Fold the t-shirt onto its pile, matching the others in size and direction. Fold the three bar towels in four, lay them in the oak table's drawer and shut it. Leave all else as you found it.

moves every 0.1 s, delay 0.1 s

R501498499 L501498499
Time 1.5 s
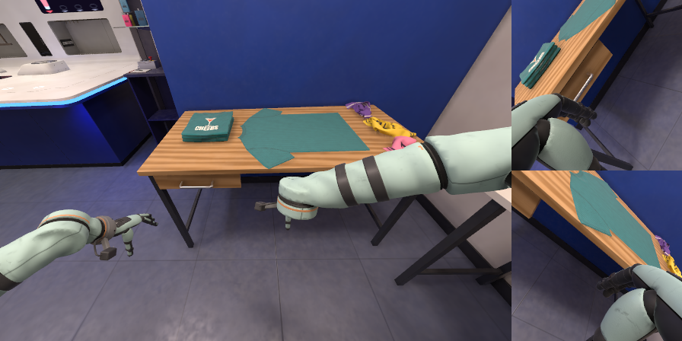C540 R521608327500600500526500597081t513490603i518589604m503590605e575526279 L410621317500600500474500404080t513510603i518411604m503411605e368572230 E515532

R500499498500500501500
R497502495498502504500
R493505490495504509500
R488507485491506514500e507511501
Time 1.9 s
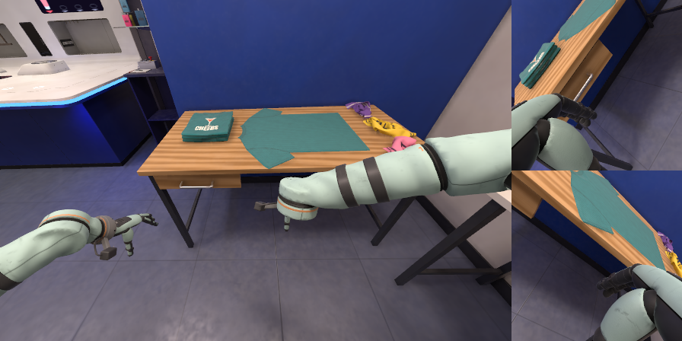C540 R519609325493600496529506596081t513490603i518589604m503590605e577528279 L410621317500600500474500404080t513510603i518411604m503411605e368571230 E515532

R482508479488509520500e511513500
R476506474484512526500e514519500
R472502471480516531500e520524498
R469495471476520536500e523529496
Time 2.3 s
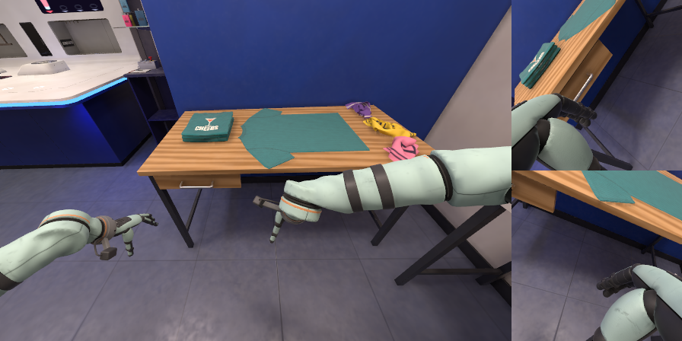C540 R507612314455587479537540584081t513490603i518589604m503590605e583536279 L410621317500600500474500404080t513510603i518411604m503411605e368572230 E515532

R467485472472524540500e527532493
R469473476468528543500e528536490
R475461484464531546500e530539486
R485450495460535548500e531541481
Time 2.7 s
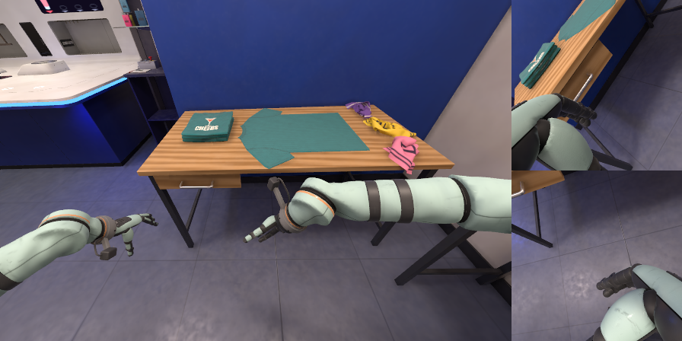C540 R492599305406529481521590538081t513490603i518589604m503590605e595550275 L410621317500600500474500404080t513510603i518411604m503411605e368571230 E516532

R500443508456537550500e532543475
R519441520452538551500e532543469
R541445531448539553500e532543463
R561453537446538554500e530542458
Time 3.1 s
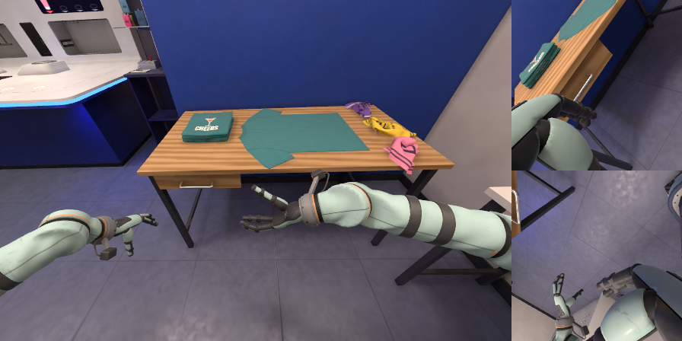C540 R499573315417464543451583475081t513490603i518589604m503590605e609566262 L410621317500600500474500404080t513510603i518411604m503411605e368572230 E515532

R578466538446537555500e527540454
R589480534447535556500
R592491524450531556500
R587500513454527556500e514525454
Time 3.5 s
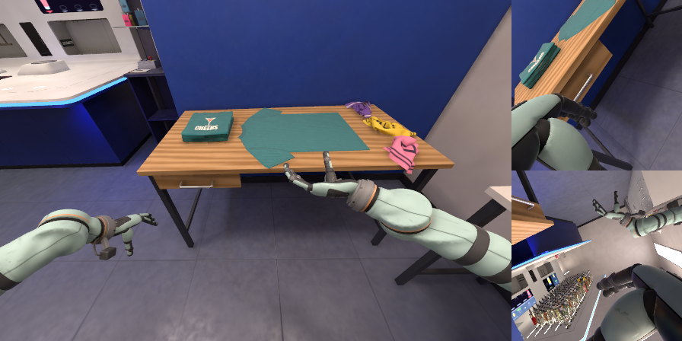C540 R538563332483484597402494482081t513490603i518589604m503590605e620577242 L410620317500600500474500404080t513510603i518411604m503411605e367571230 E515532

R578507503457524555500e509523458
R567511494459520553500e507518462
R555512486463517550500e505514466
R543513480466514547500e504511468
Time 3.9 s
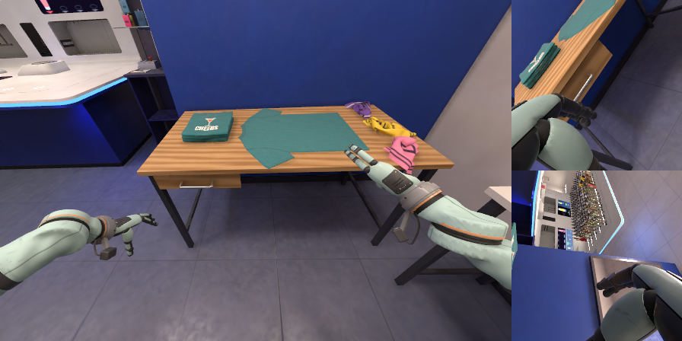C540 R568570330502544590438430536081t513490603i518589604m503590605e624584225 L410621317500600500474500404080t513510603i518411604m503411605e367571230 E516532

R535515475467513544500e504507469
R531516470469512538500e503504470
R529517466471511530500e503501469
R530519464472511522500e504496468
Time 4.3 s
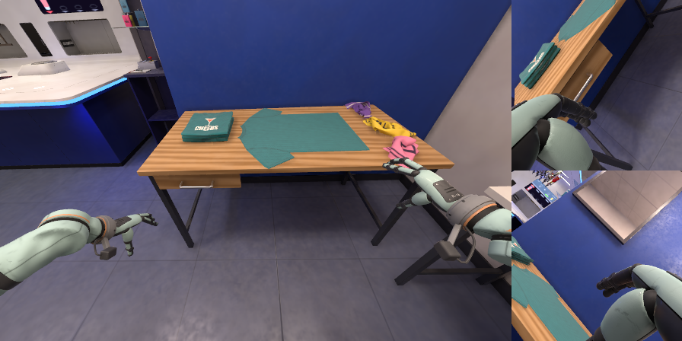C540 R582579317480576562490436576081t513490603i518589604m503590605e626585211 L410621317500600500474500404080t513510603i518411604m503411605e367571230 E515532

R534520461473510512500e505491467
R538521458475507502500e505485466
R539520456476504494500e505480467
R538517456477501489500e505476470
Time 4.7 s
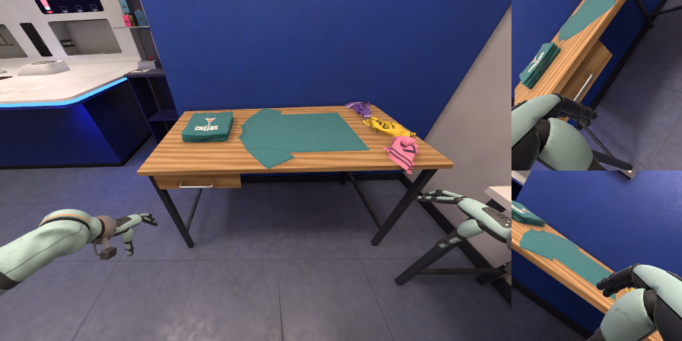C540 R598589299480593532504468595081t513490603i518589604m503590605e628580196 L410621317500600500474500404080t513510603i518411604m503411605e367572231 E515532

R534512459480498488500e504475475
R528507464483496488500e503477481
R521503471486495489500e503478486
R514501478489495492500e502483491
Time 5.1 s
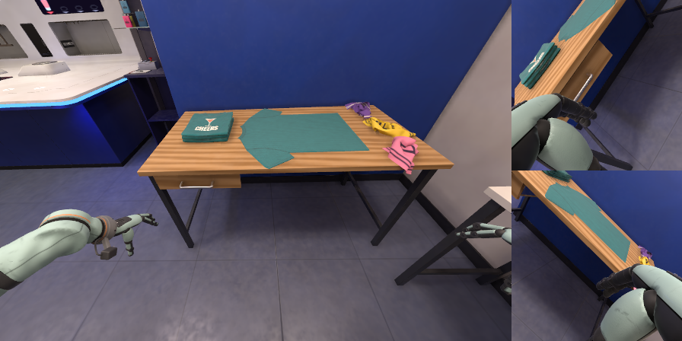C540 R611593283495600507496493600081t513490603i518589604m503590605e629570187 L410621317500600500474500404080t513510603i518411604m503411605e367572231 E515532

R509499485493496495500
R505498492496498497500
hold
R500499498
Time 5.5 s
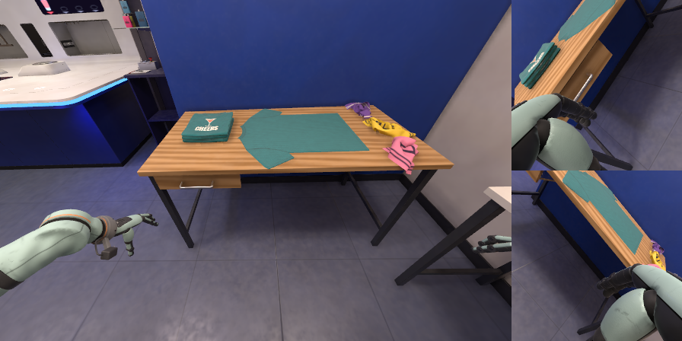C540 R614594279500600500492500600081t513490603i518589604m503590605e629568186 L410621317500600500474500404080t513510603i518411604m503411605e367572231 E515532

hold
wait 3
R500497499
hold
R499498498
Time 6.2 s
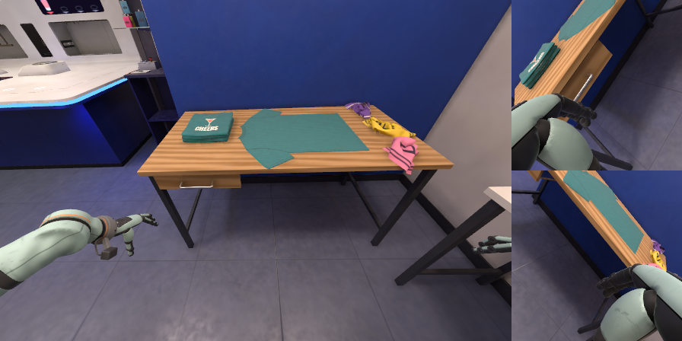C540 R614593278500600500492500600081t513490603i518589604m503590605e629567185 L410621317500600500474500404080t513510603i518411604m503411605e367572231 E515532

R499498498
hold
hold
L507489503500503500500
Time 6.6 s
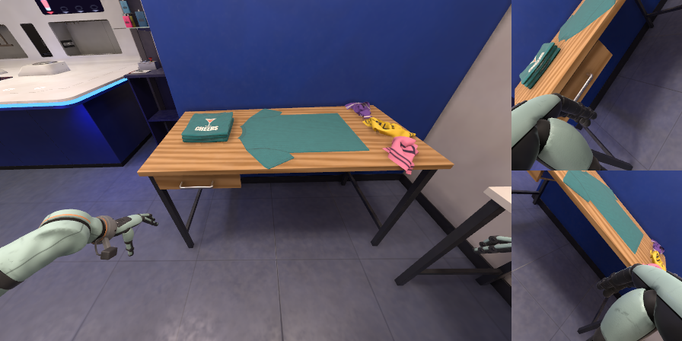C540 R613593278500600500492500600081t513490603i518589604m503590605e629567185 L410621317500600500474500404080t513510603i518411604m503411605e367572231 E515532

L516476508500508500500
L522469510500511500500
L523468511500512500500
L523467511501511500500
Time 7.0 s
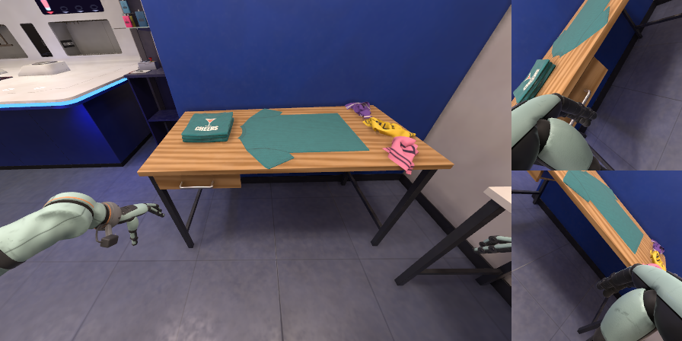C540 R613593278500600500492500600081t513490603i518589604m503590605e629567185 L418609322500600500460499408080t513510603i518411604m503411605e366563241 E515532

L523467511501511500500
L523468511500512499500
L522468511500511499500
L515477507500508500500
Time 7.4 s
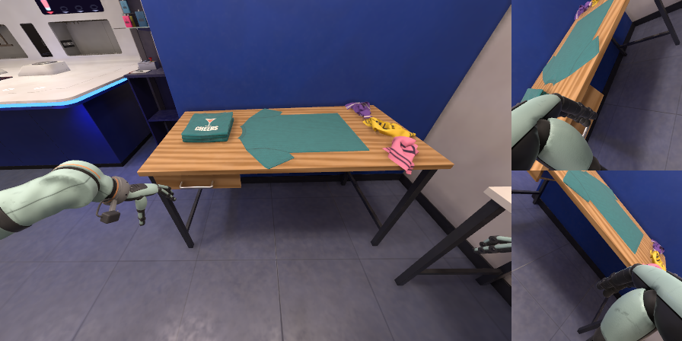C540 R613593278500600500492500600081t513490603i518589604m503590605e629567185 L429595327500600500445500417080t513510603i518411604m503411605e368551252 E515532

L506490502
hold
hold
hold
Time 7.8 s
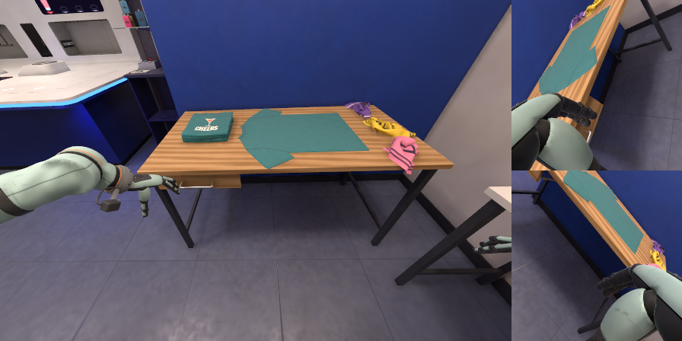C540 R613593278500600500492500600081t513490603i518589604m503590605e629567185 L430593328499600500442500418080t513510603i518411604m503411605e368549254 E515532

hold
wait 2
L499498498
hold
hold
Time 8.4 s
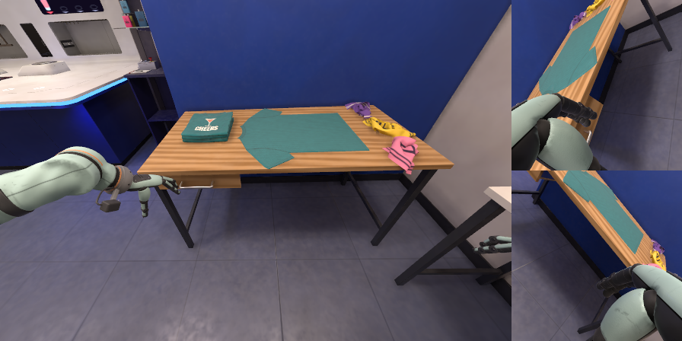C540 R613593278500600500492500600081t513490603i518589604m503590605e629567185 L430593328499600500442500418080t513510603i518411604m503411605e368550254 E515532

hold
E496500
E480501
E451502
E418504
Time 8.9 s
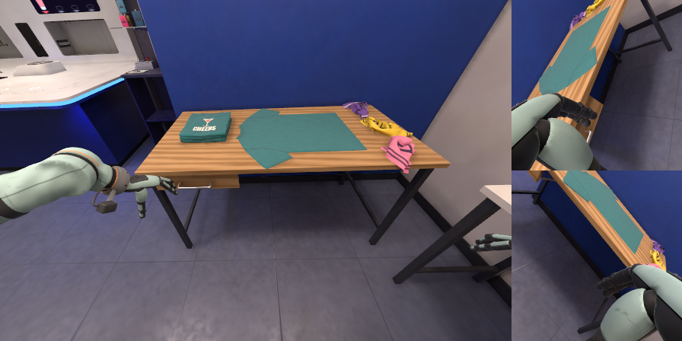C540 R611593283500600500487500599081t513490603i518589604m503590605e631567191 L425593324499600500446500416080t513510603i518411604m503411605e367550248 E513532

E388506
E367507
E357507
E360507
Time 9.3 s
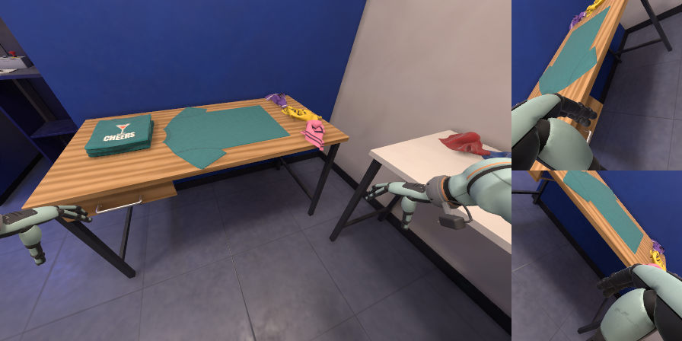C541 R570593328500600500443500582081t513490603i518589604m503590605e630567256 L386592278499600500491500400080t513510603i518411604m503411605e370549183 E485533

E375506
E400505
E434503
hold
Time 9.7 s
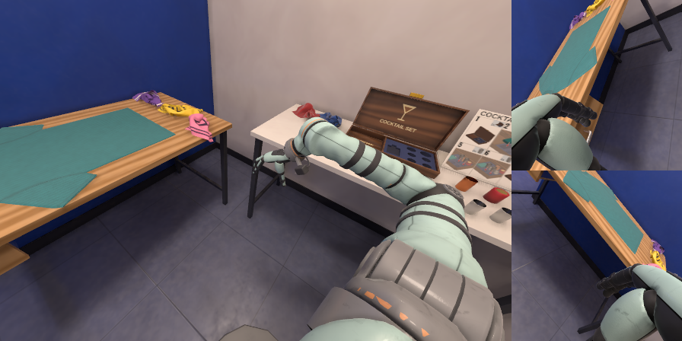C540 R507593349500600500409500542081t513490603i518589604m503590605e596567317 L374593214500600500543500410080t513510603i518411604m503411605e408549123 E454535

hold
hold
hold
hold
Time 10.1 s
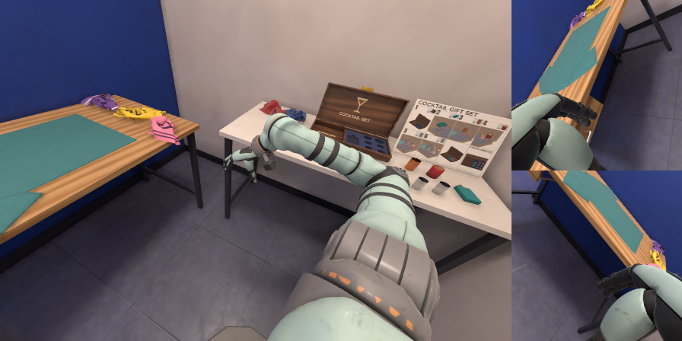C540 R497593349500600500406500535081t513490603i518589604m503590605e588567325 L375593204500600500550500413080t513510603i518411604m503411605e416550117 E450535

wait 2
E510502
E534507
E567513
E599520
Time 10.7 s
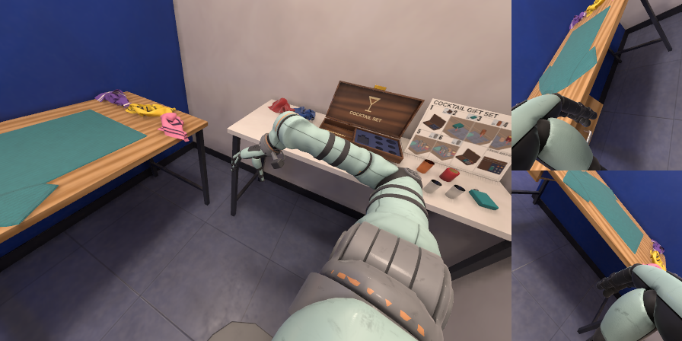C542 R513592349500600500411500546081t513490603i518589604m503590605e600566313 L374592220500600500539500408080t513510603i518411604m503411605e403549128 E457536

E621524
E628526
E620524
E597519
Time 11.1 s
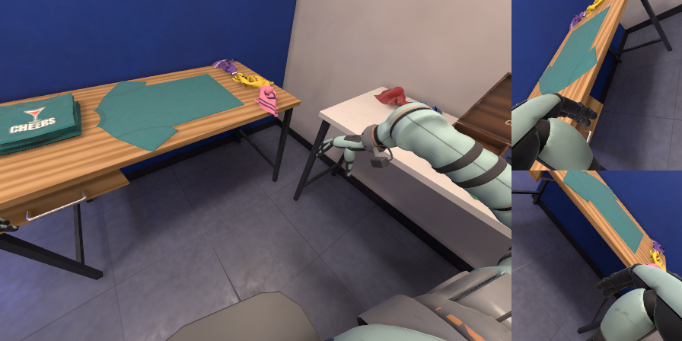C550 R575589327500600500447500585081t513490603i518589604m503590605e632563252 L389588286499600500487500401080t513510603i518411604m503411605e368545192 E488543

E562512
hold
hold
hold
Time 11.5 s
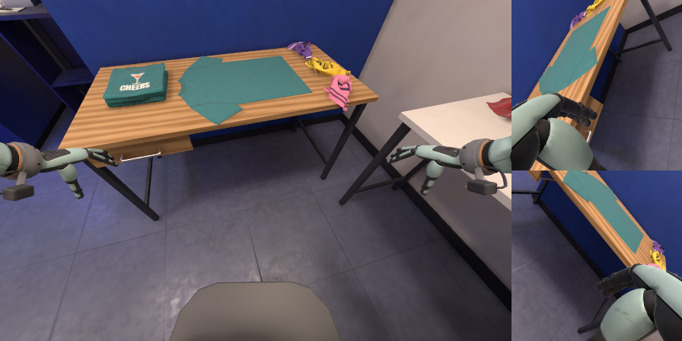C553 R594588310500600500466500594081t513490603i518589604m503590605e634562224 L404587308499600500466500406080t513510603i518411604m503411605e364544220 E500545

hold
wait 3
B503499501
B509496503
B517493506
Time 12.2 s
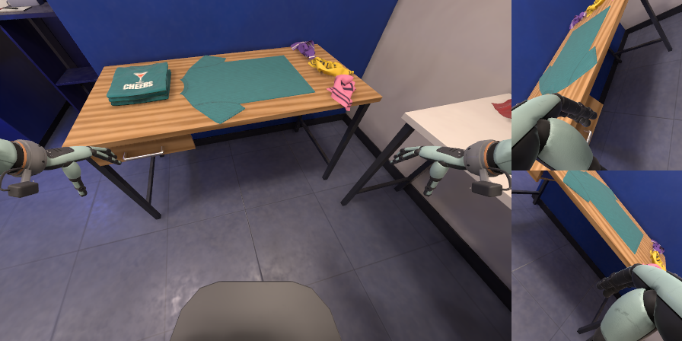C553 R595587310500600500466500594081t513490603i518589604m503590605e635562226 L405587309500600500466500406080t513510603i518411604m503411605e365544223 E500545

B525490508
B532486510
B539484513
B545482515
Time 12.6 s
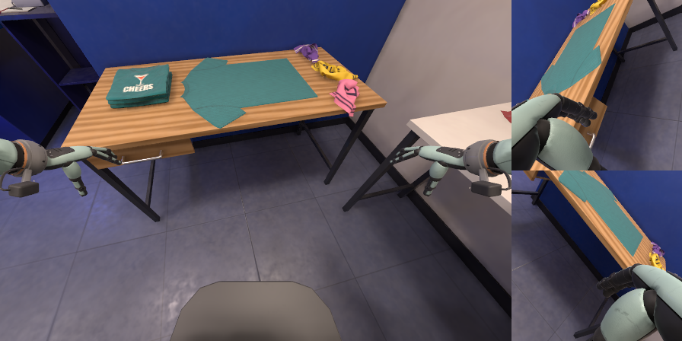C553 R595587310500600500466500594081t513490603i518589604m503590605e636562228 L405587309500600500466500406080t513510603i518411604m503411605e366544224 E500545

B550479517
B554477518
B558477519
B562476521
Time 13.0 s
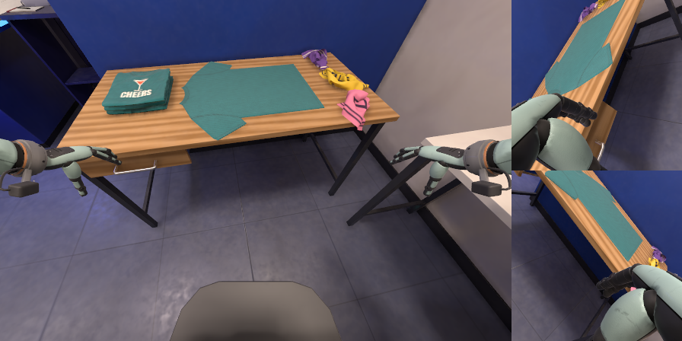C553 R595587310500600500466500594081t513490603i518589604m503590605e636562229 L405587309499600500466500406080t513510603i518411604m503411605e366544224 E500545

R500499501 B563474521
B564474521
B564474521
B563474521
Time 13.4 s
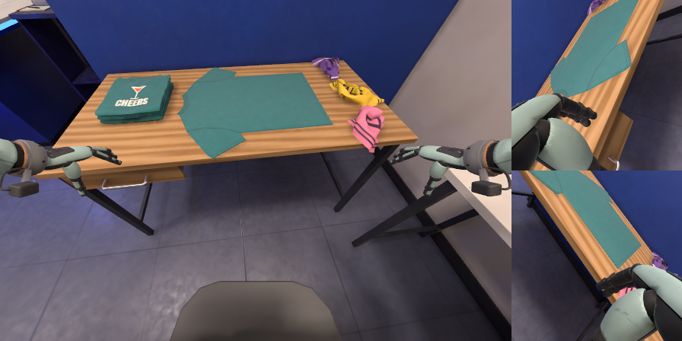C553 R595588310500600500466500594081t513490603i518589604m503590605e636562229 L405587309499600500466500406080t513510603i518411604m503411605e366544223 E500545

B560476520
B557477519
B554478518
B549480517
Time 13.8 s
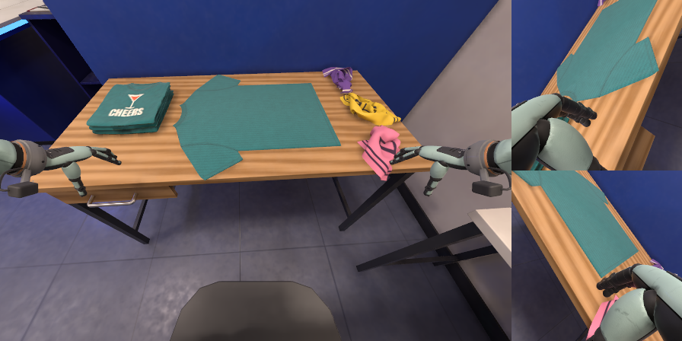C553 R595588309500600500466500594081t513490603i518589604m503590605e635562227 L405587308499600500466500406080t513510603i518411604m503411605e365544222 E500545

B543482515
B537485512
B530488510
B523490508
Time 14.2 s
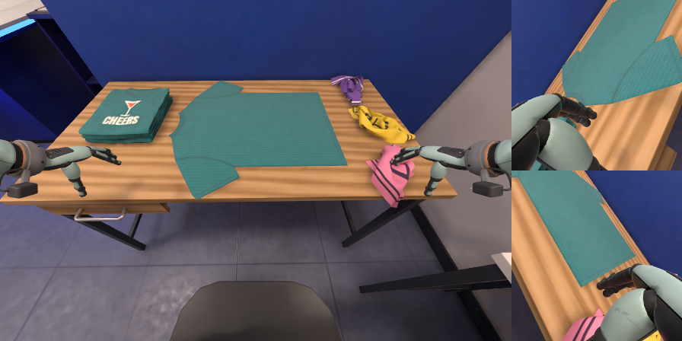C553 R595588309500600500466500594081t513490603i518589604m503590605e634562224 L404587308499600500466499406080t513510603i518411604m503411605e364544220 E500545

B516493505
B508497502
hold
hold
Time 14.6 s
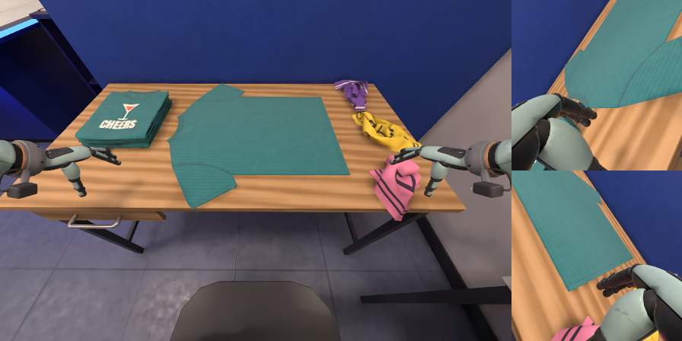C553 R595588309500600500466500594081t513490603i518589604m503590605e634562222 L404587308499600500466499406080t513510603i518411604m503411605e364544219 E500545

hold
hold
hold
hold
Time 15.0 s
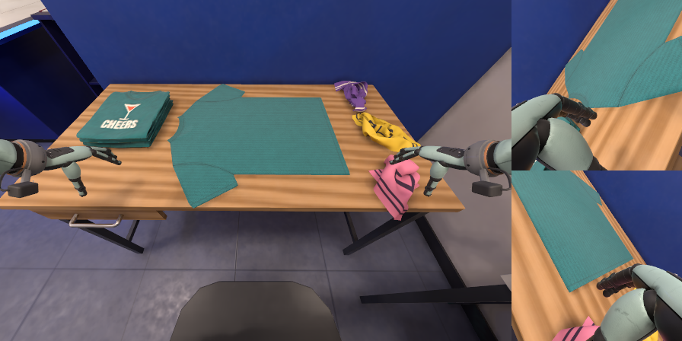C553 R595587310500600500466500594081t513490603i518589604m503590605e634562224 L405587309499600500466500406080t513510603i518411604m503411605e364544221 E500545

hold
hold
B501499500
B509494500
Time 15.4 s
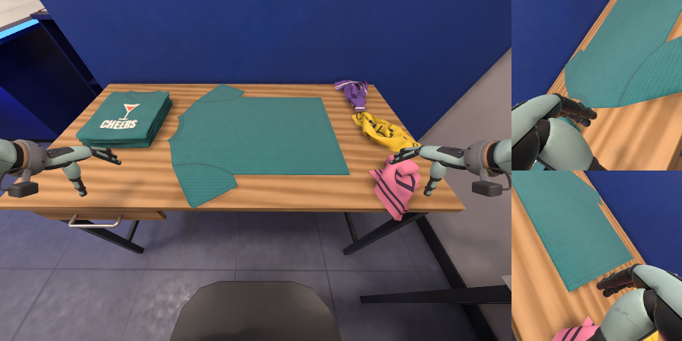C553 R595587309500600500466500594081t513490603i518589604m503590605e635562224 L405587309499600500466500406080t513510603i518411604m503411605e365544221 E500545

B522486500
B533479500
B538476499
B537476499
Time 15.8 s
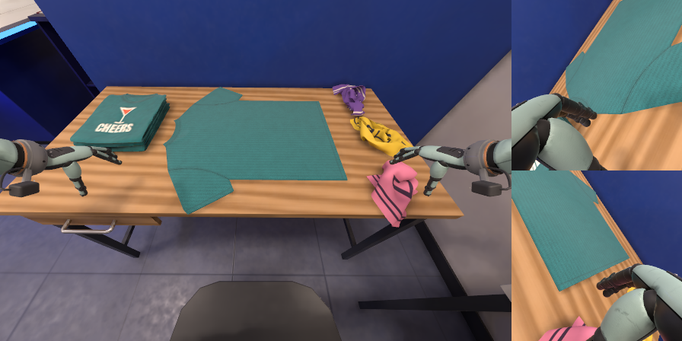C553 R595587310500600500466500594081t513490603i518589604m503590605e637562228 L405588309500600500466500406080t513510603i518411604m503411605e367544225 E500545

B529481500
B516490500
hold
hold
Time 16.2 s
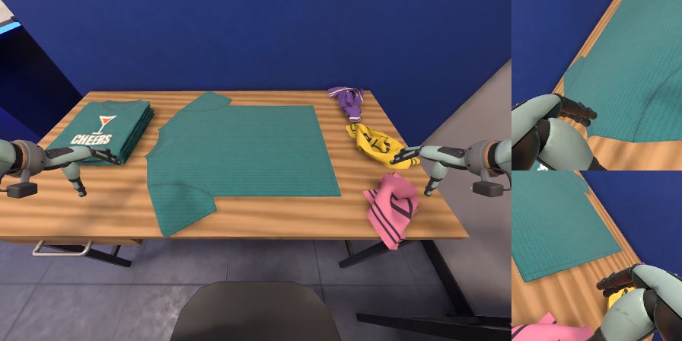C554 R594588308499600499466500594081t513490603i518589604m503590605e632561221 L404587307499600499466499406080t513510603i518411604m503411605e362545217 E500545

hold
hold
hold
hold
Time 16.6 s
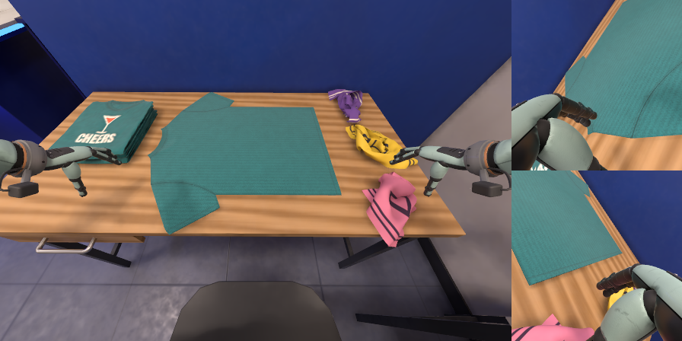C553 R595587310500600500466500594081t513490603i518589604m503590605e635562225 L405588309500600500466500406080t513510603i518411604m503411605e365544222 E500545

hold
hold
hold
R499499500 L501499499
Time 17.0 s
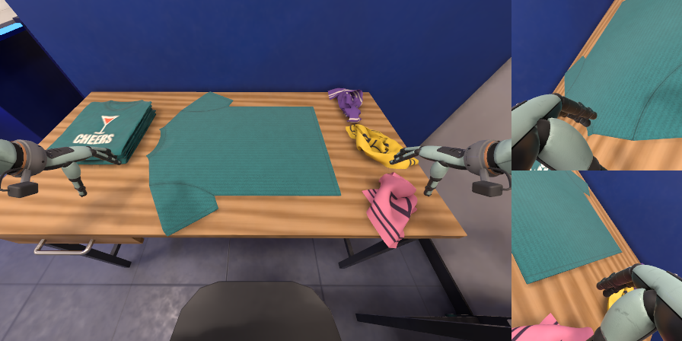C553 R595587309500600500466500594081t513490603i518589604m503590605e634562224 L405587309499600500466500406080t513510603i518411604m503411605e364544221 E500545

R496503502500498500500 L505503499
R492508504500496500500t500502501i500498501m500497500 L510507497500499500500t500498501i500502501m500503500
R489510505500495500500t500505501i500497501m500498500 L514510495t500495501i500503501m500502500
R486512505500495500500t500517504i500490503m500494501 L516512493500499500500t500484504i500510503m500506501
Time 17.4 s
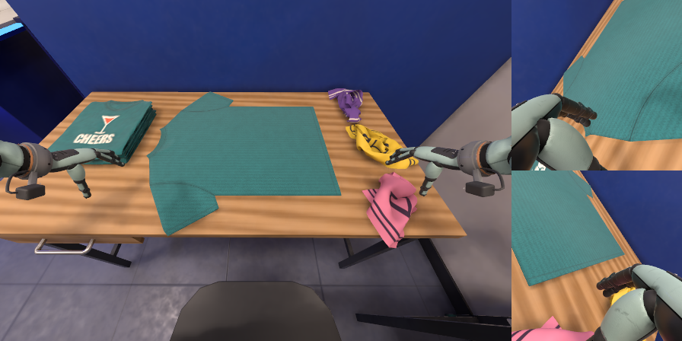C553 R592590311500600500462500593081t513490604i518588605m503588605e634563227 L408590308499600500467500406080t513509604i518412605m503412605e364543222 E500545

R484513505500494500500t500503501i500497501m500496500 L517514493t500497501i500503501m500504500
R483515506501493500500t500506501i500497501m500498500 L518515493500499500500t500494501i500503501m500502500
R483516508501492501500t500516501i500491502m500495500 L520515493500498499500t500484501i500509502m500505500
R482516508500492501500t500500499i500499499m500497500 L521516492501498499500t500500499i500500499m500503500
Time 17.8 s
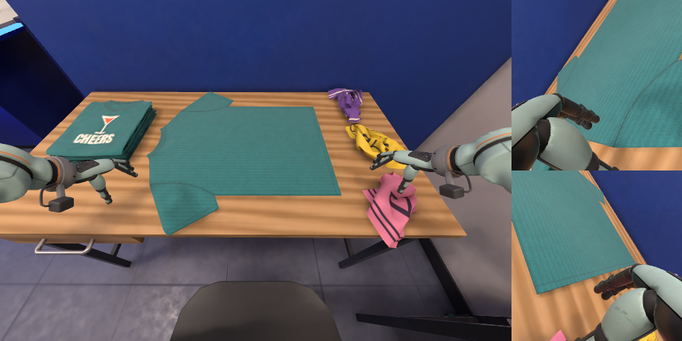C553 R585597314501600500453500588072t513499606i518583606m504584605e633567233 L416597305499600500468499405072t513501606i518417606m503416605e365540226 E500545

R481517508500493500500t500498499i500495499m500496500e491520517 L521517492500498500500t500502499i500505499m500504500e501506513
R481517508501492500500t500495498i500498498m500496500 L521518492t500505498i500502498m500504500
R480517507500492501500t500498499m500496500 L522517492500499499500t500502499m500505500
R480517507500493501500t500503499i500495499m500495500 L522517492500499499500t500497499i500505499
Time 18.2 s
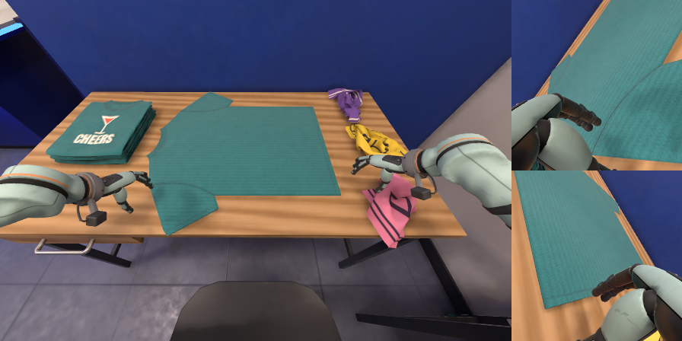C553 R577605318500600500443500582063t513502605i518576606m504579606e628575240 L425605302499600500471499404063t513499605i518424606m504421606e365548231 E500545

R482516507501493500500i500497500m500495500 L521516492500499500500i500503500m500505500
R484514507501493500500t500505500i500496500m500493500 L519515493501498500500t500494500i500504500m500507500e508548505
R488510505500495500500t500504500i500496500m500495500 L515511495i500504500m500505500e513559496
R492506503500497500500t500505500m500495500 L510507496t500495500m500505500e520565488
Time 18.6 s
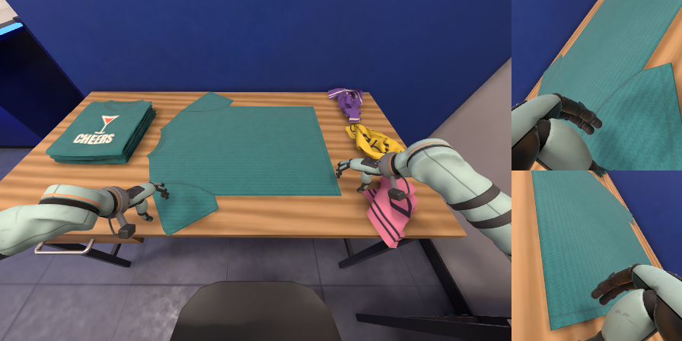C553 R569613321500600500435500576055t513505605i518572606m504573606e624581245 L434613299500600500473500404054t513495605i518428606m504427606e368570232 E500545

R494504501501497500500t500504500i500496500m500495500 L509503499501500500500t500496500i500504500m500505500e540585483
R494504501501497500500t500504500i500497500 L508503499t500496500i500503500e570604479
R493506502500497501500i500499500m500499500 L506507495499499500500t500498500i500501500m500501500e588592479
R492507504500497501500t501514499i500491499m500495499 L507510494t501486499i500509499m500505499e577559485
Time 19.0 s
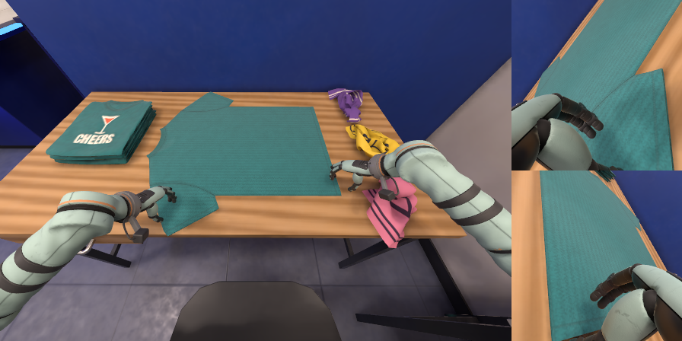C553 R566615323500600500431500572045t513510605i518567606m504568606e622584247 L438615299501600501473501404045t513490605i518432606m504433606e395609224 E500545

R493506503500497500500t500501500i500499500m500499500 L508508496t500499500i500501500m500501500e549529493
R495503501t499500500 L504503498
Rt499495500 L501500499500499501500t499505500
Lm500499500
